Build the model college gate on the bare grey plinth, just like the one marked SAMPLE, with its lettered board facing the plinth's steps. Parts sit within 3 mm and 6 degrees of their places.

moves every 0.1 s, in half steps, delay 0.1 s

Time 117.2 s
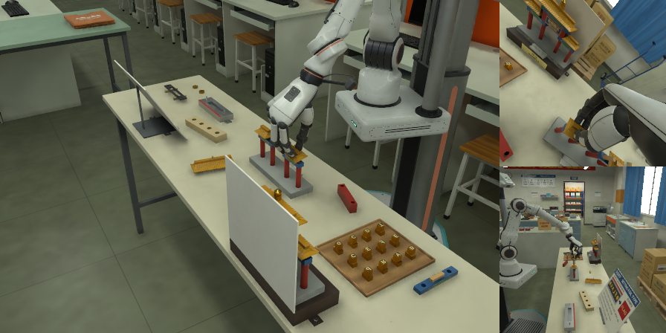C531 R528659535507599516415514449007t521550677i533579678m508578679r486561579l469559573e598540623

R509500511478500516500
R509502511483500513500
R508502509487500508500
R505502504492500504500
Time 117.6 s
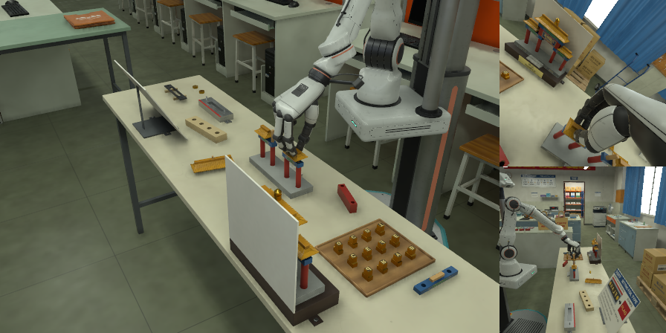C531 R529659537495600500415496448007t521550677i533579678m508578679r486561579l469559573e603537630

R501500503
hold
hold
hold
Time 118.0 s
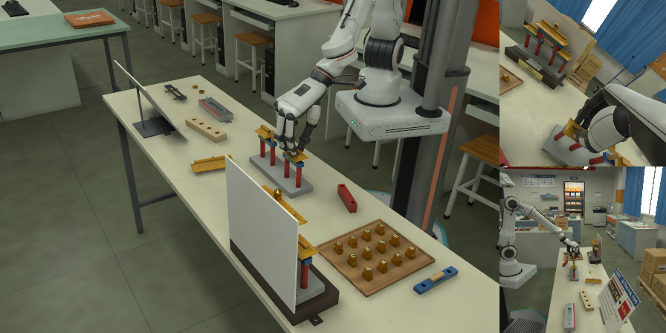C531 R530660537493600497415493448007t521550677i533579678m508578679r486561579l469559573e604537632

hold
R499504502
R500506500
R500504500
hold
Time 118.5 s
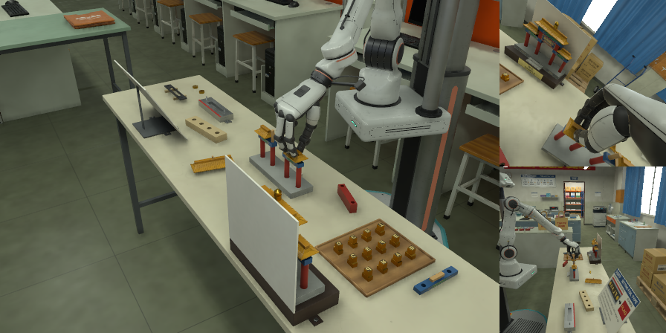C531 R529660537494600497415493448007t521550677i533579678m508578678r486561579l469559573e603537631

hold
Rt500508498i500497499m500496498
Rt500501500i500499500m500499500
Rt500499500i500501500m500501500
Rt500498500i500502500m500502500
Rt500498500i500503500m500503500
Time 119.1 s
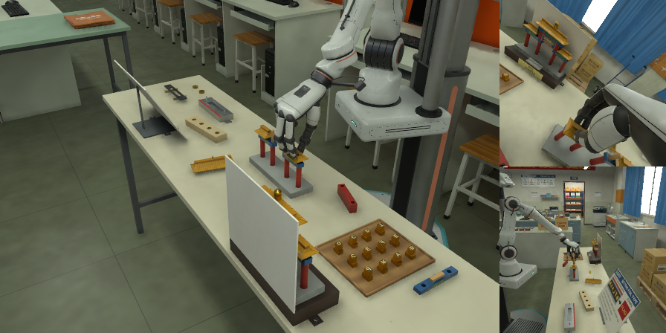C531 R529660537494600497415493448010t521548677i533580678m508580679r486561579l469559573e603537631

Rt500497500i500503500m500503500
Rt500492500i500508500m500510500r500497504l501498503
Rt501488499i500511500m500513499r500496505l501496505
Rt501491499m500510499r500497509l501498507
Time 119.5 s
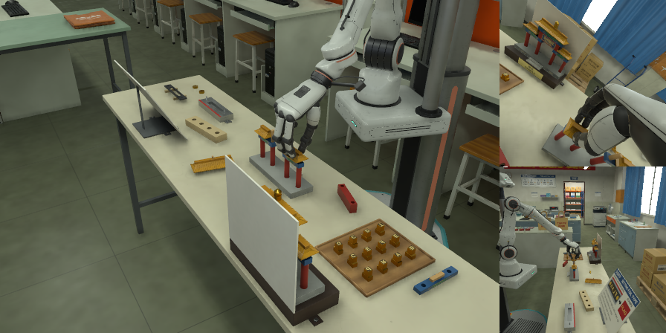C531 R529661537494600497415493448023t521542677i534587678m509587678r486559582l469558574e603537631

Rt500498500i500505500r500499507l500499505
Rt500502500r500499505
Rr500500503l500500502
R499488502r500500503l501500502
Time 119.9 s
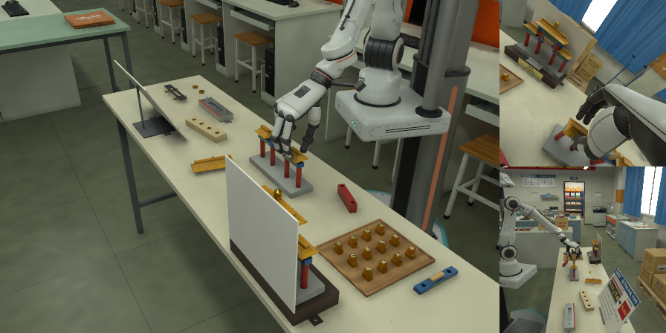C531 R529661537494600497415493448034t521538676i534594678m509595678r486557591l469556581e603537631

R501470503r500500503l501500502
R509452499500502500500r500500502l501500502
R525442489500506500500l500500502
R547460478501514498500
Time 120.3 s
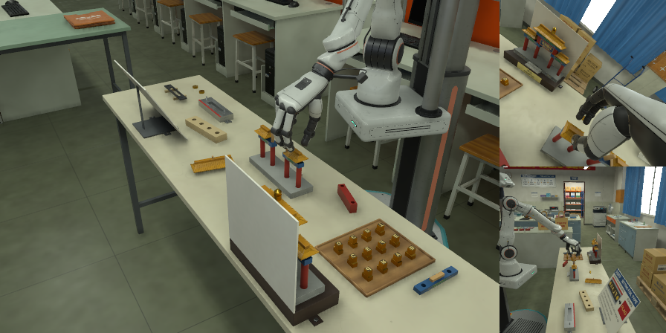C531 R531653536493600497414493450034t521538676i534594678m509595678r486557593l470556583e605537634

R573498465501520496500
R583528458501524496500
R583544460501524496500
R578556462501522496500
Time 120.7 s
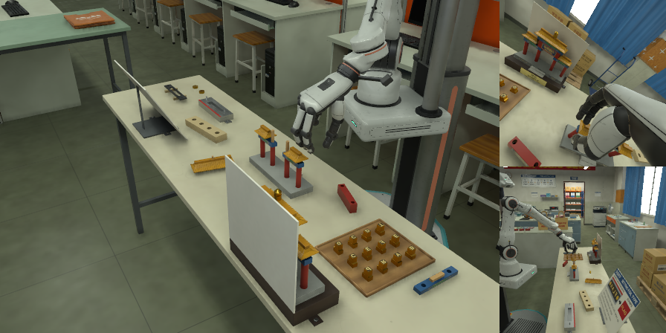C531 R546654528495600498407494464034t521538676i534594678m509595678r486557594l469556584e607537631

R573562465501520496500
R562566470499516496500
R550564476499512496500
R534560486499510496500
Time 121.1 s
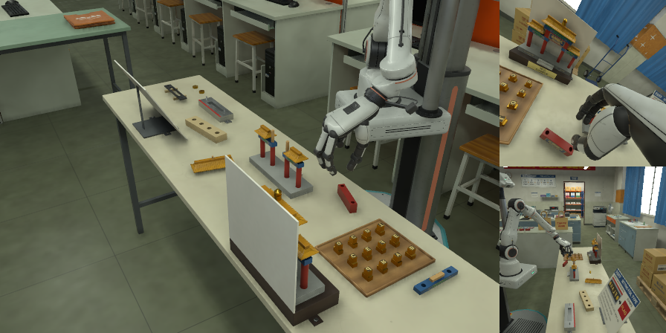C531 R561668521496600499402496478034t521538676i534594678m509595678r486557594l469556584e608541616

R520552492
R509542499501502498500
R504530501
R502516501
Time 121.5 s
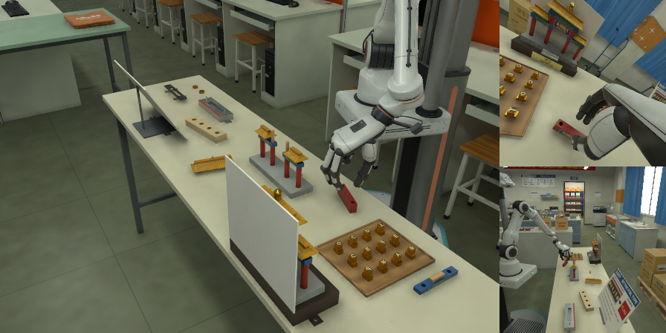C531 R565680519498600500402498482034t521538676i534594678m509595678r486557594l469556584e608545605

R499506502
hold
hold
hold
R499510502
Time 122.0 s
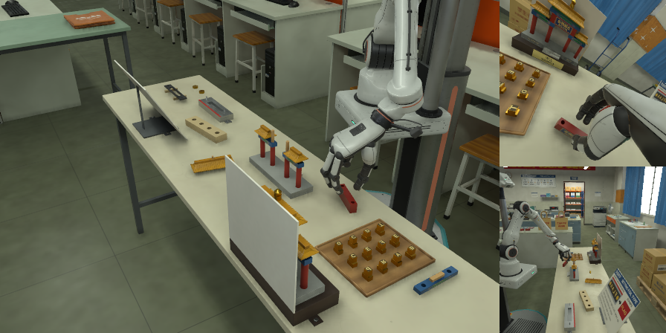C531 R565681519498600500402498482034t521538676i534594678m509595678r486557594l469556584e608546605

R499524502
R499528502
R499526502
R499520502
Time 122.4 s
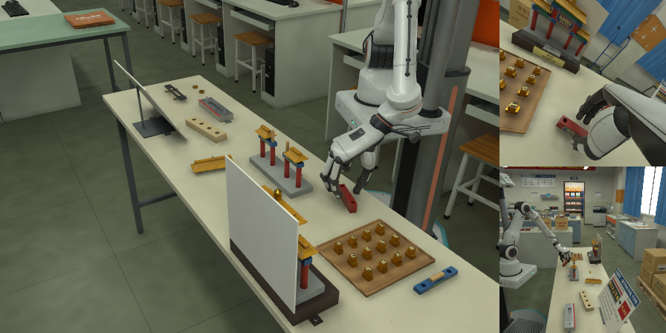C531 R565685519498600500402498482034t521538676i534594678m509595678r486557594l469556584e607547602

R501514503
R501506503
hold
hold
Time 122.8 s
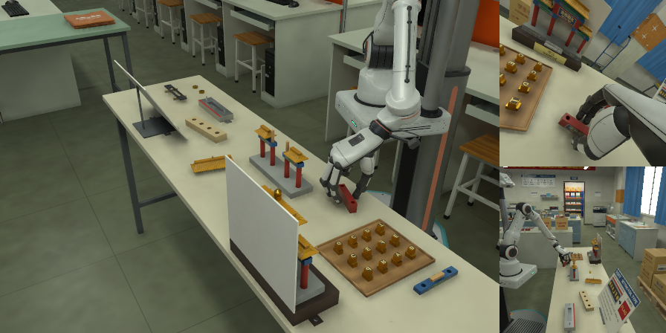C531 R565688519498600500402498482034t521538676i534594678m509595678r486557594l469556584e607549600

Rt500501500i500498500m500498500
Rt500503500i500496500m500496500
Rm500496500
Rt500503500i500496500m500496500
Rt500503500i500496500m500496500
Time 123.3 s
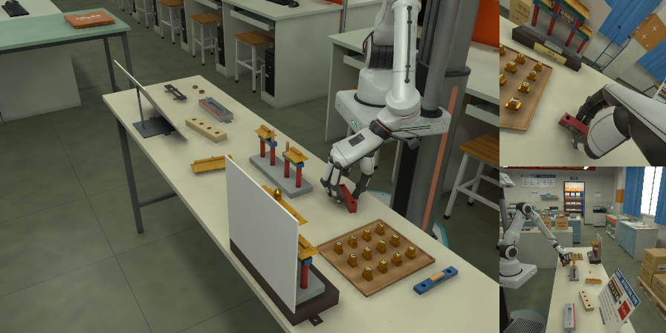C531 R565688519498600500402498482028t522541676i534590678m508591678r486557594l469556584e607549600

Ri500496500m500496500
Rt500503500i500496500m500496500
Rt500503500i500496500m500496500
Ri500496500m500496500
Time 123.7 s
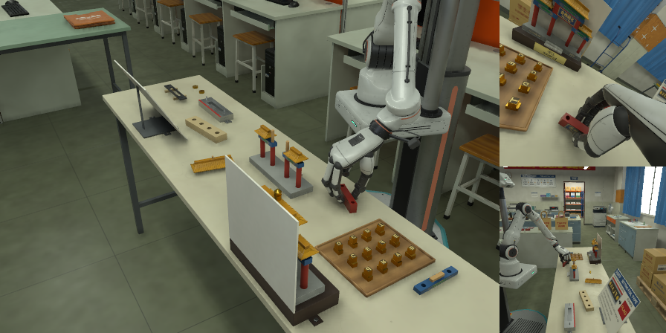C531 R565688519498600500402498482019t522544676i534585678m508585678r486557594l469556584e607549600

Rt499498500i500501500m500495500
Rt500503499i500499499m500499499
Rt501510498i499496499m500498499r500501497l501500497
Rt501516496i499493498m500496497r500500496l501501496
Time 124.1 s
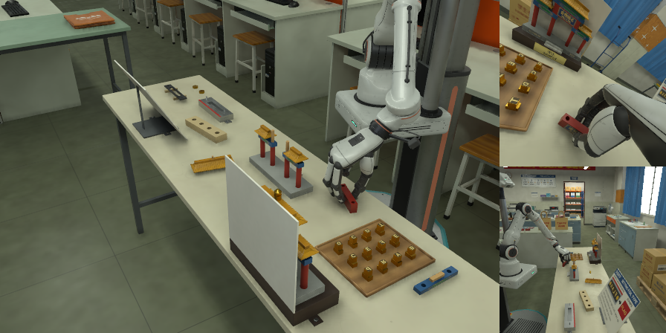C531 R565688519498600500402498482018t522544676i534584678m509583678r486557594l469556584e607549600

Rr500500496
R499498502i499492497m500493497r500500496l501501496
R499490502i499493498r500500496
R499478502r500501496l501501497
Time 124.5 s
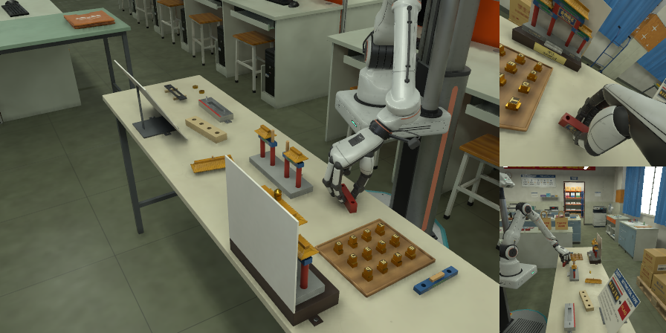C531 R565688519498600500402498482015t522547676i534583678m509583677r486557589l470557580e607549600

R499472502r500501496l500501497
R501470503
R500474500r499501496l500501497
R500482500
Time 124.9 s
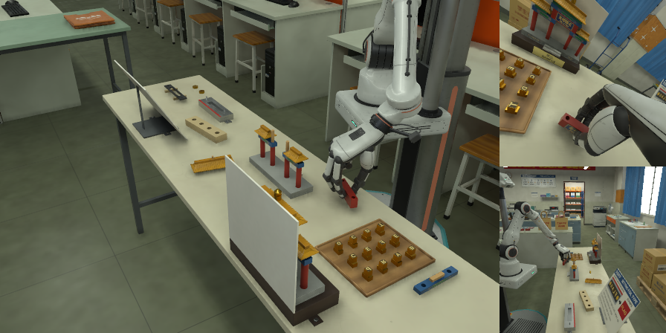C531 R565683520498600500402498482015t522546676i534583678m509583677r486558584l470558575e607547603

R499492502r499501497l500501498
hold
Rr500502498
hold
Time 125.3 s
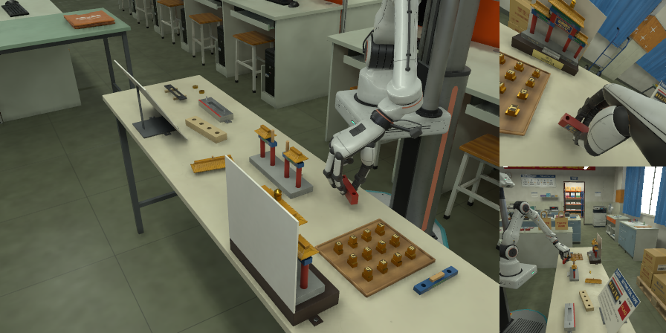C531 R565681519498600500402498482015t522546676i534583678m509583677r486560580l469559573e608546605

R501494503
R501478503
R497456503
R486436510498498499500
R474424521498494499500
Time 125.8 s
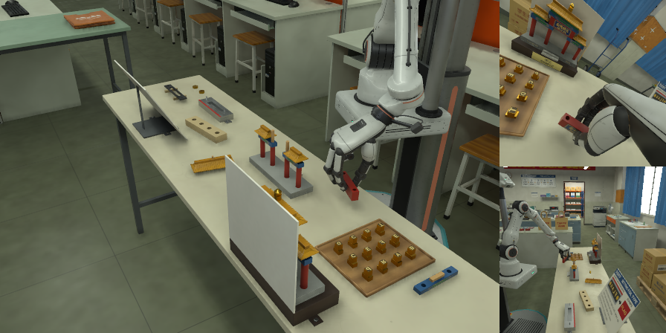C531 R565676520498600500402498482015t522546676i534583678m509583677r486560579l469559573e608544608

R456424538500490500500
R440428550500488500500
R431438557500488500500t502514497i498493498r500501500
R430444559500488500500
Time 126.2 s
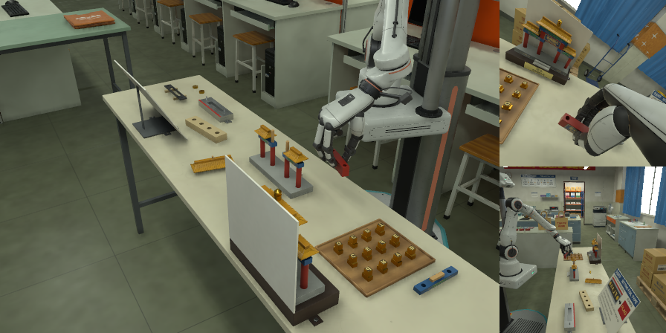C531 R556660527498600499403498475015t522546676i534583678m509583677r486560579l469559573e608538624

R428448560499486502500
R425454562499486502500
R423460563499486502500
R422464565499486502500
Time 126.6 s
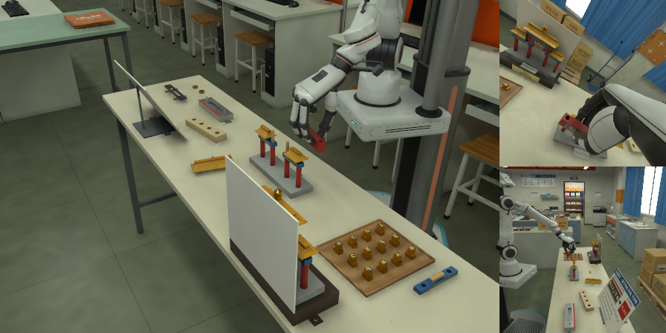C531 R540649539498600498406498465015t522547677i533583678m509583677r486561580l469559573e610536639

R428474560499488502500
R433488556499488502500
R450508545499490502500
R467522531499494502500
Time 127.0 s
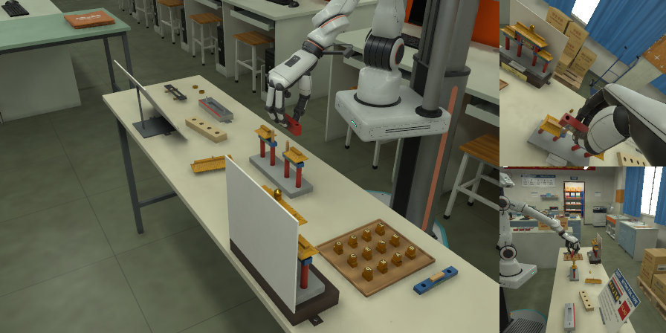C531 R523644552499600496411497455015t522547677i533583678m509583677r486561580l469559573e612535644

R484526516501498503500
R496524507
R499512502
R501502503
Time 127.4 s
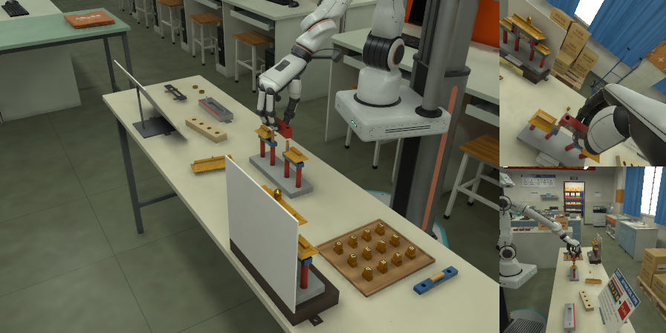C531 R519649556498600496412497453015t522547677i533583678m509583677r486561580l469559573e610536643

hold
hold
R499504502500498500500
R497508503501496498500
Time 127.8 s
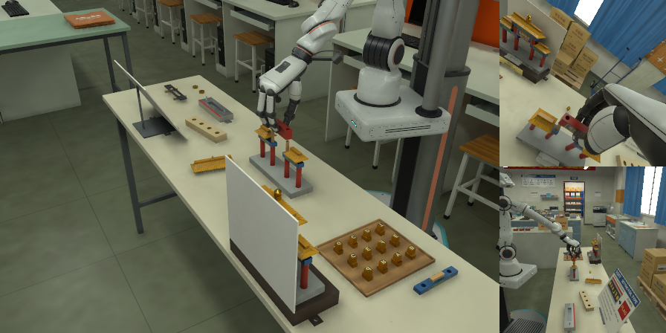C531 R519650556498600496412497453015t522547677i533583678m509583677r486561580l469559573e610536642

R497506503
R499500502
Rt502513496i499492497m499494498
hold
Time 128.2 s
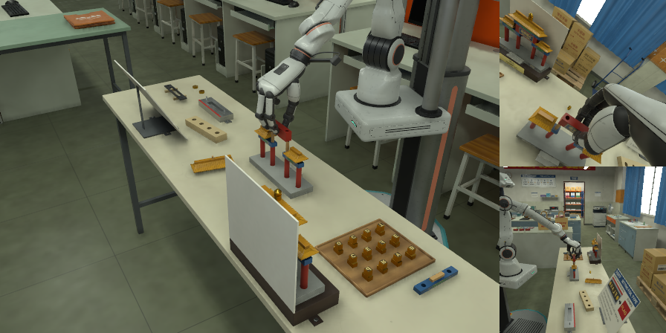C531 R518651556499600497413498451015t522547677i533583678m509583677r486561580l469559573e609536642

hold
R502500501
R504500501
R503502503
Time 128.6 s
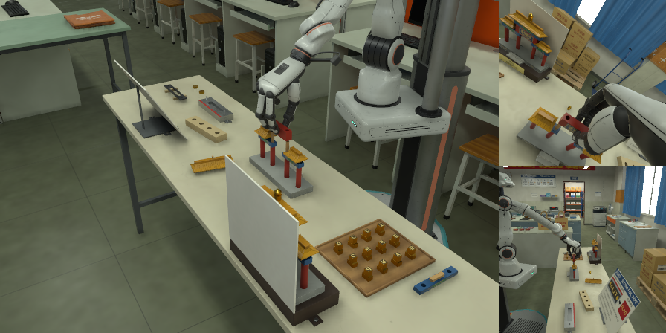C531 R518651556499600497413497451015t522547676i534583678m508583678r486561580l469559573e609536642

R501506503498500499500
R499508502
R499506502
R501502503
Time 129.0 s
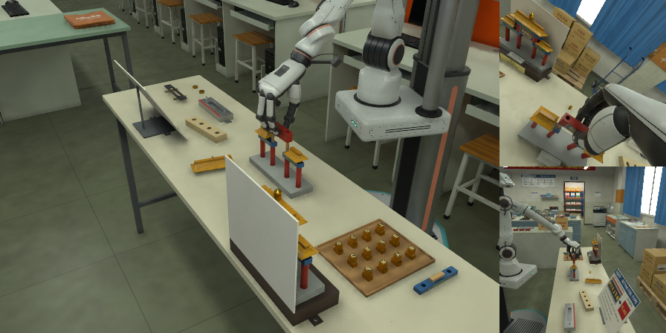C531 R519653556499600496413498451015t522547676i534583678m508583678r486561580l469559573e608536641

R501502503
hold
hold
hold
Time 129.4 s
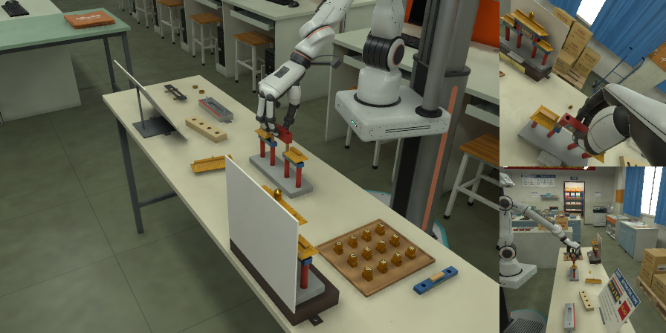C531 R519654556499600496413497451015t522547676i534583678m508583678r486561580l469559573e608536641

R501510503
R501524503
R500532500
R500530500
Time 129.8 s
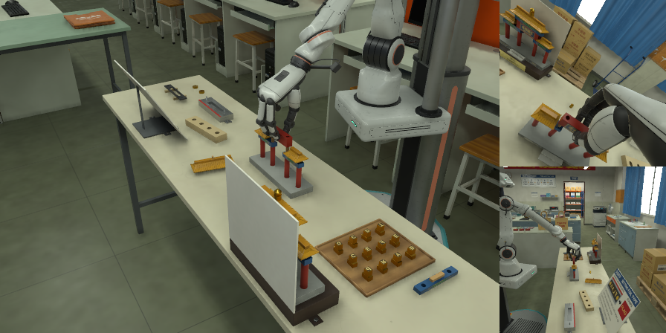C531 R519657556499600496413498451015t522547676i534583678m508583678r486561580l469559573e607536640

R501526503
R501518503
R501508503
hold
